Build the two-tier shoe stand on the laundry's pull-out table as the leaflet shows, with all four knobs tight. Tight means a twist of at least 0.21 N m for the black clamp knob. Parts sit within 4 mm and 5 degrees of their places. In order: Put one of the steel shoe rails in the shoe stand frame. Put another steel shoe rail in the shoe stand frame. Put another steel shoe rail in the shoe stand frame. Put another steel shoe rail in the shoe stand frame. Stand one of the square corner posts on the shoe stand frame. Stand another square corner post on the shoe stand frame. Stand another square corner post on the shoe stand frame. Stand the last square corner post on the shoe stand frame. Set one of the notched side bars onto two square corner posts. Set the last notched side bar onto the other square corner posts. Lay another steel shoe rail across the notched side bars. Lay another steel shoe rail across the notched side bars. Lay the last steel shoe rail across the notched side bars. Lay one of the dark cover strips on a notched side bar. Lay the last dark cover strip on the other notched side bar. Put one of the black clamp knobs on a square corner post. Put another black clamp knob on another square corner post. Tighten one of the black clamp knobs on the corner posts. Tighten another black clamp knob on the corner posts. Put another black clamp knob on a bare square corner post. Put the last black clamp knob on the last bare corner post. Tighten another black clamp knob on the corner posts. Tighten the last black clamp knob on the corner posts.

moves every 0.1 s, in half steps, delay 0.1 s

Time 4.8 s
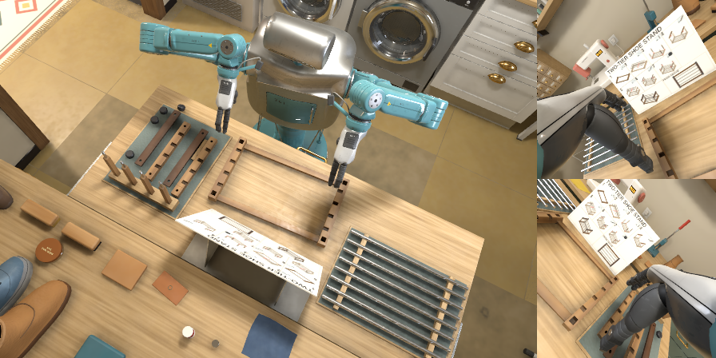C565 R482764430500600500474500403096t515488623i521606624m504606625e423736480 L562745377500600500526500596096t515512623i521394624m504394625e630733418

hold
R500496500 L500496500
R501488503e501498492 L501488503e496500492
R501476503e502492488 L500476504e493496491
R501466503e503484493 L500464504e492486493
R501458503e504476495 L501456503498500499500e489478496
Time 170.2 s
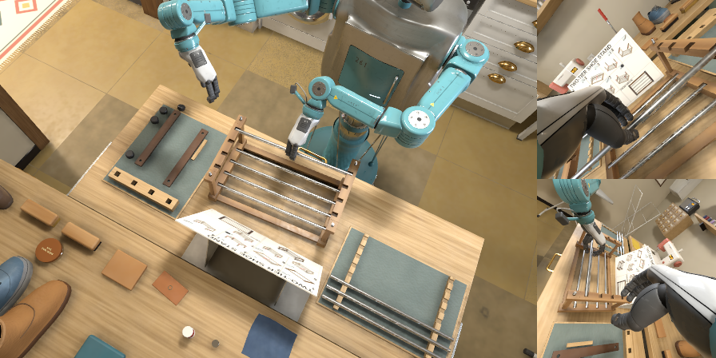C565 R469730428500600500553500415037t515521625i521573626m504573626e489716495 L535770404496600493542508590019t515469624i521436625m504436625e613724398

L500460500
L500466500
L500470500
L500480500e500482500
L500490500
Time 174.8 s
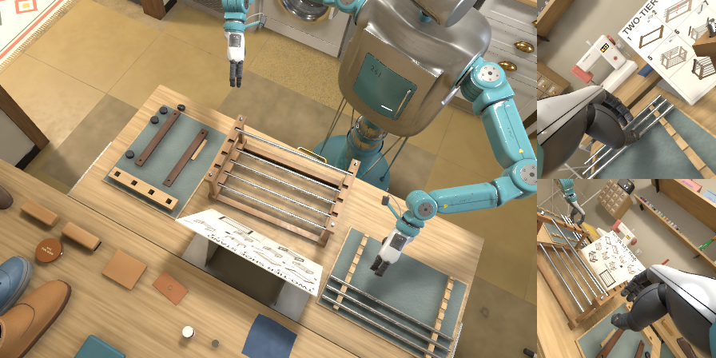C565 R488747454498596471496471405037t515521625i521573626m504573626e514731553 L597784315489597480547523585019t515470624i521436625m504436625e684728362

L554550424495498502500
L552550425497496503500
L548548430497496503500
L538538446
L527528463497500501500
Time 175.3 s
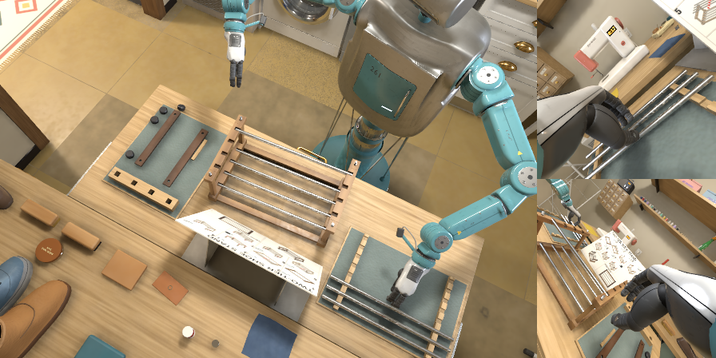C565 R488747454498596471496471405037t515521625i521573626m504573626e514731553 L611797296487596477545527586019t515470624i521436625m504436625e687732363

L514522480
L505524493
L501516498
hold
L500500500
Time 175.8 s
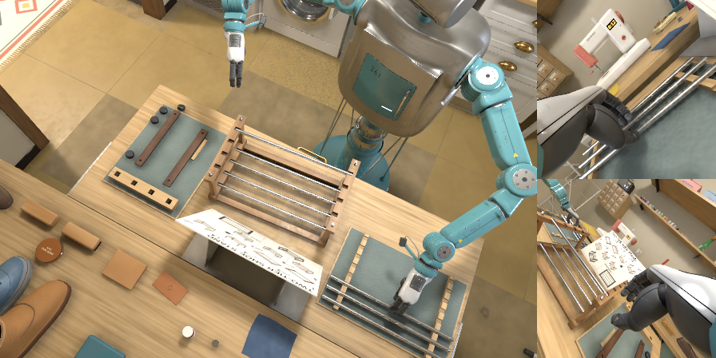C565 R488747454498596471496471405037t515521625i521573626m504573626e514731553 L613803292487596476545527585019t515470624i521436625m504436625e686735363

hold
hold
L499516497498498499500
L498530495
L496536494
L496532492t500498500i500501500m500502500e475510497
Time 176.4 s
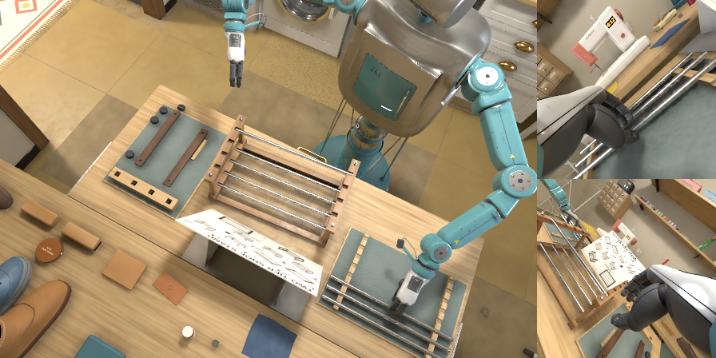C565 R488747454498596471496471405037t515521625i521573626m504573626e514731553 L613807291487596475544528585019t515470624i521436625m504436625e684737363

L498520495t500496500i500503500m500504500e484504498
Li500504500e494502500
Lt500496500m500504500
Lt500496500i500499500m500499500
hold
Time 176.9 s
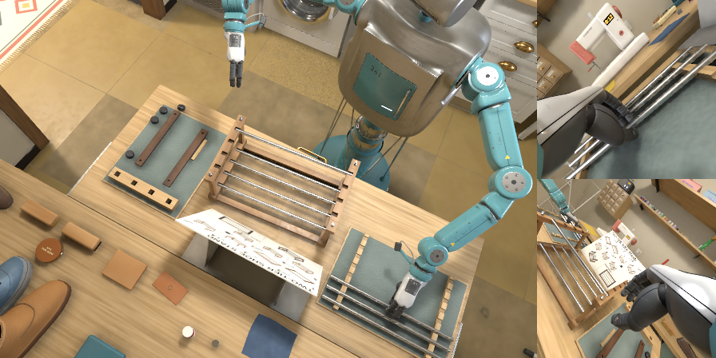C565 R488747454498596471496471405037t515521625i521573626m504573626e514731553 L612810290487596475544528585011t515465624i521439625m504439625e681739363

Lt500496500
L500500500
L500490500t500498500
L500472500t500497499i500503500m500502500
L500458500t501492497i500506498m500503499
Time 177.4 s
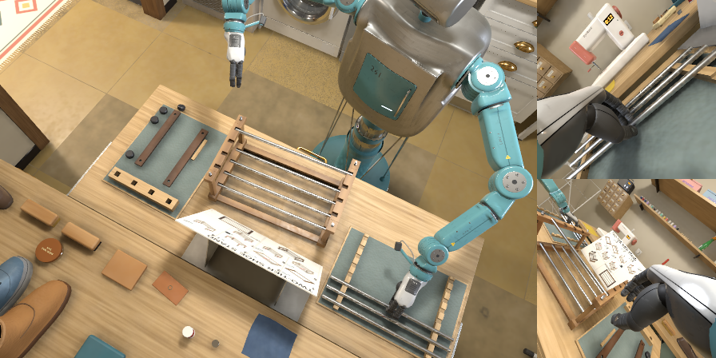C565 R488747454499596471496471405037t515521625i521573626m504573626e514731553 L612808290487596475544528585009t515461624i521438625m504437625e682738363

L500456500t501488496i500508498m500505499
L493456508501500498500i500506498m500504499
L481448521503498499500t499503503i500500502m500503501
L470436536503498499500t499504503i500500502m500503501
L462424545503500497500t500502502i500502501m500503501
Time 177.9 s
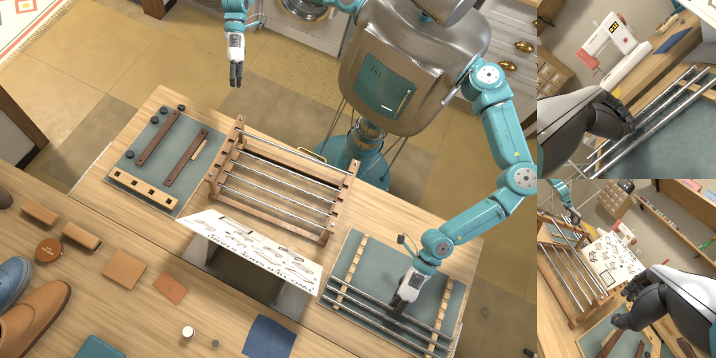C565 R488747454498596471496471405037t515521625i521573626m504573626e514731553 L610796293488596476543527586000t515456624i521442625m504443625e685733363

L459416551503498497500i500506500m500505500
L457412552503498497500i500506500m500505500e494460493
L457414552503498497500t500497499i500503499m500501500
L457414552506498496500t501491497i500506497m500502499
L453418557t501492497
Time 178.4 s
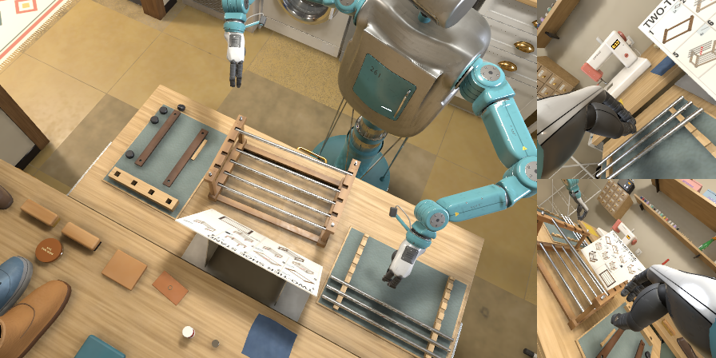C565 R488747454498596471496471405037t515521625i521573626m504573626e514731553 L598772308491597478542523587000t515456624i521447626m504448625e683723361

L446428563503500497500t500496499i500503499m500501500
L441446572503498497500m500501500
L434468578506498496500
L432486583e429484497
L430496585503498497500e425488500
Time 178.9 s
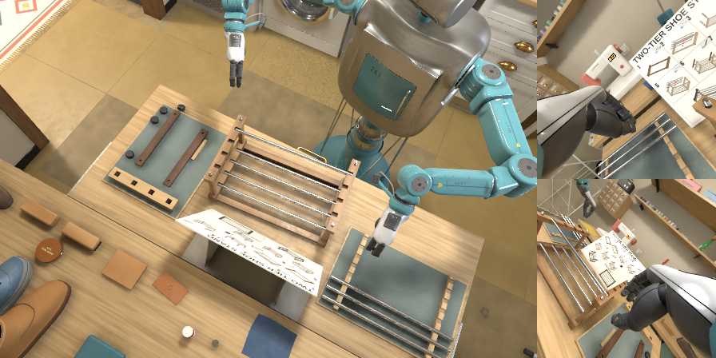C565 R488747454498596471496471404037t515521625i521573626m504573626e514731553 L583759327494598482542519589000t515456625i522446626m504448626e670718359

L430502585503498497500e419492504
L430506585503498497500e415498509
L430504585503498497500e416498513
L432506585505498498500e414498519
L432506585505498498500
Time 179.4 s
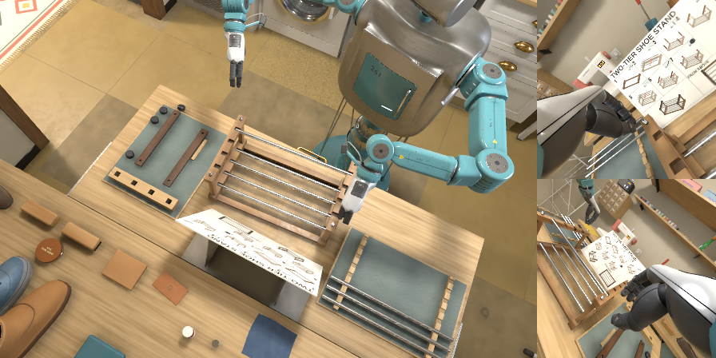C565 R488747454498596471496471404037t515521625i521573626m504573626e514731553 L566760348497599484541516590000t515456625i522446626m504448626e652717361

L430504585503498497500
L432504585503500497500
L432504585503500497500e412498546
L430504585503498497500e414496553
L430504585503498499500e415498560
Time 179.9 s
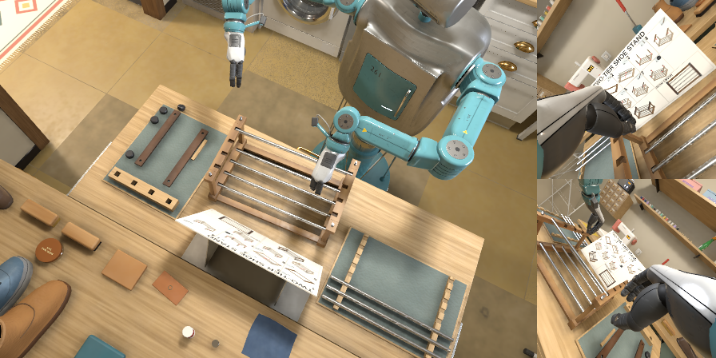C565 R488747454498596471496471404037t515521625i521573626m504573626e514731553 L546761372500599488540511591000t515456625i522446626m504448626e624717373

L432504583503498499500e422502565
L436504580503498499500e429502569
L447504568503500499500
L460502549503500499500
L476506529
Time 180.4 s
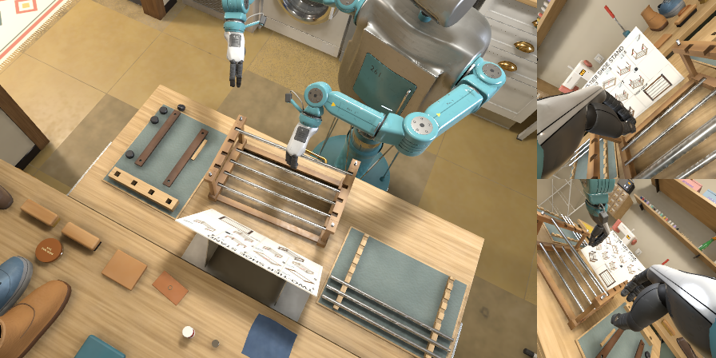C565 R488747454498596471496471405037t515521625i521573626m504573626e514731553 L531762391502599490539508592000t515456625i522446626m504448626e608717390

L489516513
L497520501
L501512498
hold
hold
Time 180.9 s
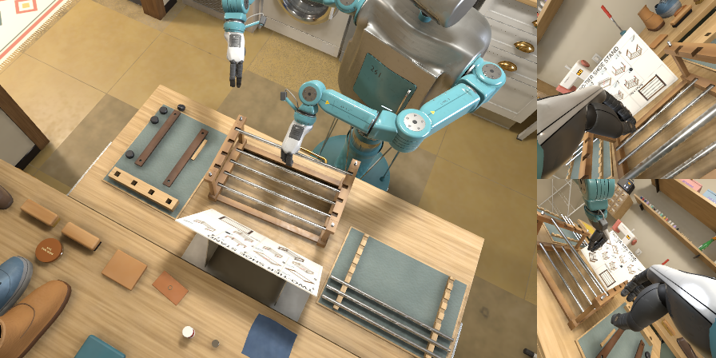C565 R488747454498596471496471405037t515521625i521573626m504573626e514731553 L530765393502600490539508592000t515456625i522446626m504448626e606719391

L519498477m500500499
L542494452497502501500t501501499i500500499m500497499
L559490428497502503500t501509500i500494500m500492500e563490430
L567488418497502503500t500514500i500490500m500489501e574488428
L570486415497502501500e581490432
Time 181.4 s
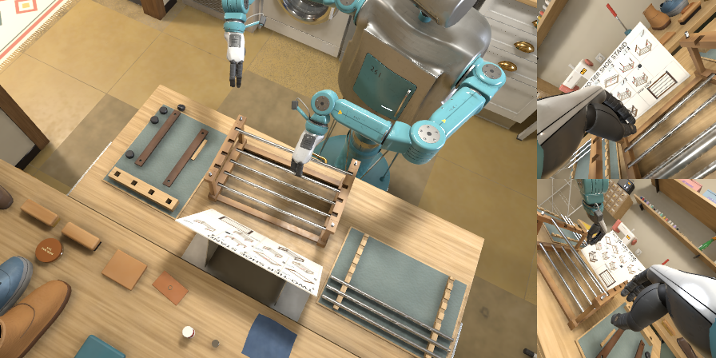C565 R488747454499596471496471405037t515521625i521573626m504573626e514731553 L539764382500599489539510591003t515461624i522443625m504443625e614719382

L572486416497502501500m500495500e585494438
L573486414497500503500t500503500e587494445
L571488413497502503500e593494452
L571488413497502503500
L572490416497502501500
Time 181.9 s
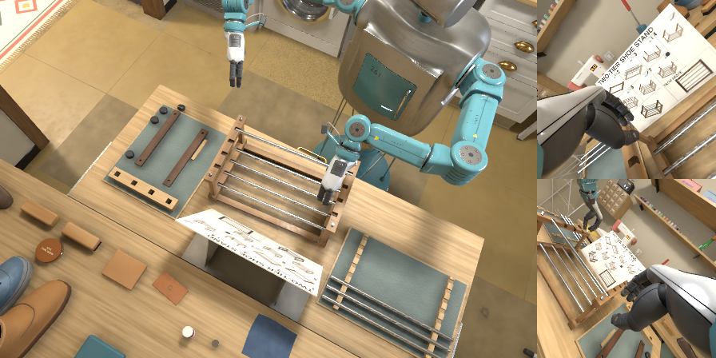C565 R488747454499596471496470405037t515521625i521573626m504573626e514731553 L560760357497599485541515590020t515470624i522436626m504436625e642716364

L572500416497502501500
L570510415495502502500e586506481
L570526417e584510487
L566540420497502503500e582518492
L563552423497502503500e572526497
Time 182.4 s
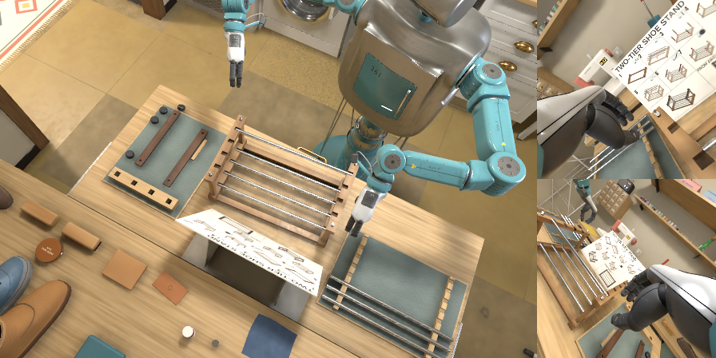C565 R488747454499596471496471405037t515521625i521573626m504573626e514731553 L578765335495598482542518589020t515470624i522436626m504436625e665719360

L562558427497502503500e566526501
L561560429497502503500e562524504
L562560427494502504500
L562562427
L562560427497502503500
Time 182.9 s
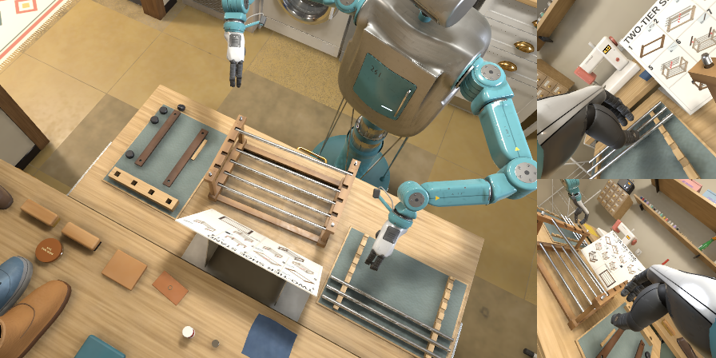C565 R488747454499596471496471405037t515521625i521573626m504573626e514731553 L592779318492598479543522587020t515471624i522436626m504436625e678725360

L561560429496502505500
L561560429
L558558430497502503500e517514506
L555554433497502503500e507512503
L545544449495502502500
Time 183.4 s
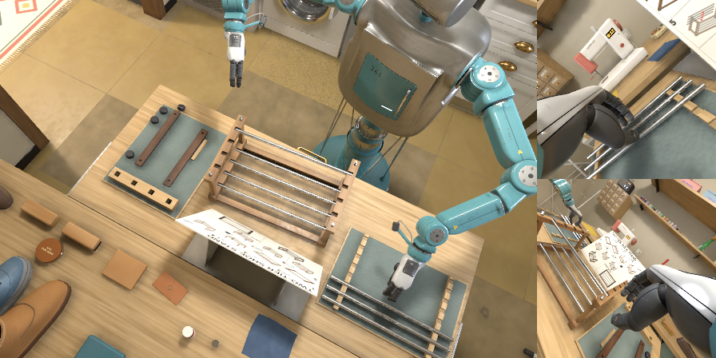C565 R488747454498596471496471405037t515521625i521573626m504573626e514731553 L609795297488597477544526586020t515471624i522436626m504436625e686731362

L533534463
L516526480
L505522493
L500516500
hold
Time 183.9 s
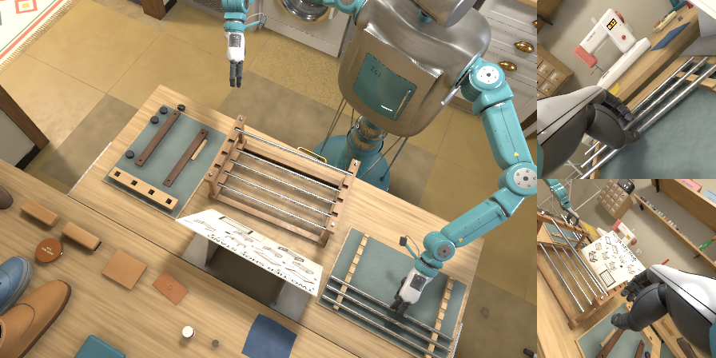C565 R488747454498596471496471405037t515521625i521573626m504573626e514731553 L613802292488596476545527585020t515471624i522436626m504436625e685734363

hold
hold
L497516497501500503500
L495532492
L493538489
L495530490499500502500t500497500i500504500m500503500
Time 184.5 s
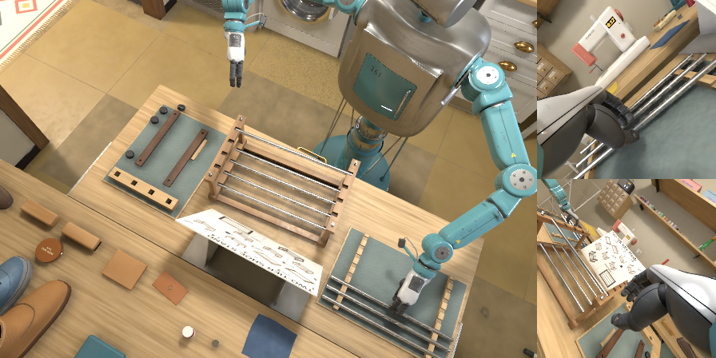C565 R488747454498596471496471405037t515521625i521573626m504573626e514731553 L613806291487596476544527585020t515471624i522436626m504436625e683736363

L498518495t500495500i500506500m500505500
Lt500495500i500506500m500505500
Lt500495500i499501500m500505500
Lt500496500m500500499
Lt500495500m500499499
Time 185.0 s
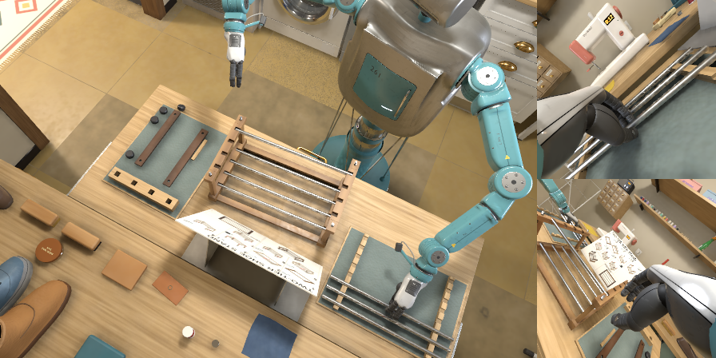C565 R488747454498596471496471405037t515521625i521573626m504573626e514731553 L612810290486596476544528585010t515465625i521440626m504440626e681739363

Lt500497499i500506499m500503499
Lt501494497i500509497m500506498
L500490500t501489496i500512496m500508498
L499472502
L499458502t501488496m501505498
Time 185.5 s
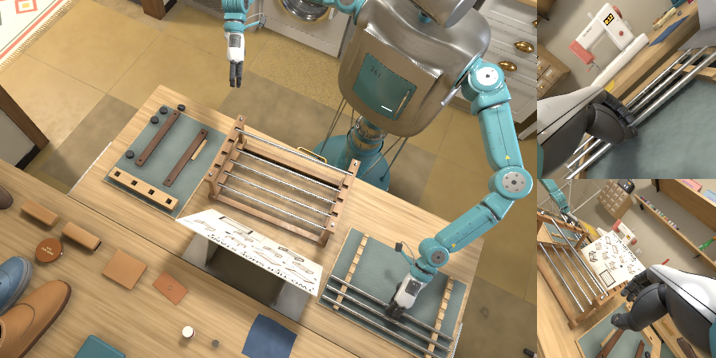C565 R488747454499596471496471404037t515521625i521573626m504573626e514731553 L612808290486596476544528585007t515464624i522442625m504442625e682737363

L500456500
R500500500 L493454506i499508497
L483446522501498498500e511468498
L471434536503498497500
L461422547
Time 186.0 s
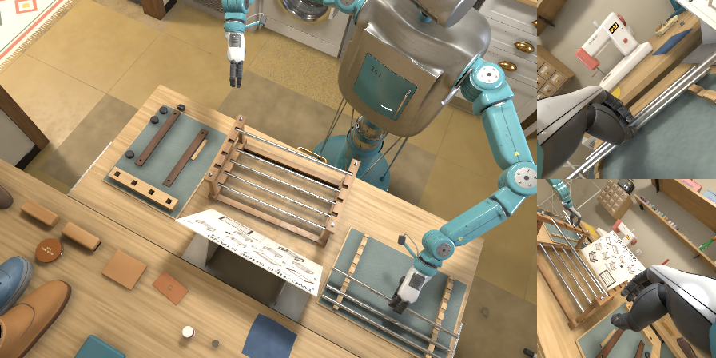C565 R489747454498596471496471405037t515521625i521573626m504573626e514731553 L609794294487596476544527586007t515464624i521442625m505441625e685730362

L458416550503498497500
L457414552503498497500
L457412552503498497500
L456414554503498497500e481464493
L453418557503498497500e469462492
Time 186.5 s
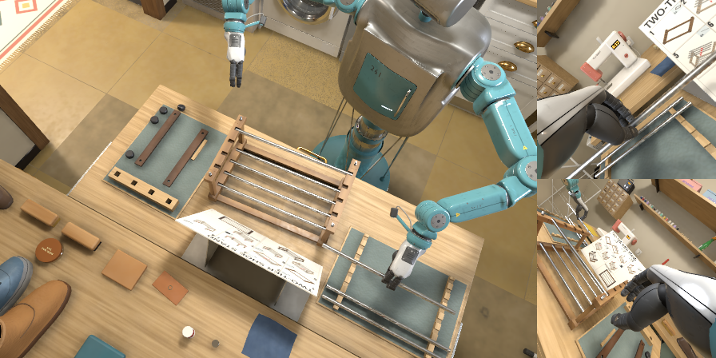C565 R488747454498596471496471405037t515521625i521573626m504573626e514731553 L599774307489597478543524587007t515464624i521442625m505441625e684724361

L446428563506498496500e460468493
L441444572e449472494
L436468579503500497500
L433486582504498495500
L430498585506498496500
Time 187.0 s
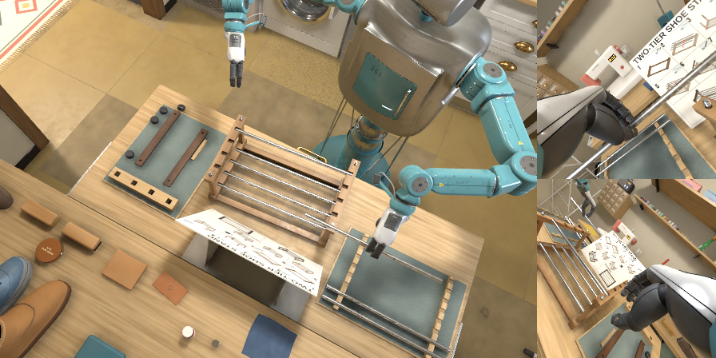C565 R488747454498596471496471404037t515521625i521573626m504573626e514731553 L583760327493598482542519589007t515464624i521442625m505441625e670716360

L429502587503498497500e422492503
L429504587503498497500e418490508
L430504585503498497500
L430504585503498497500
L432504585503498497500
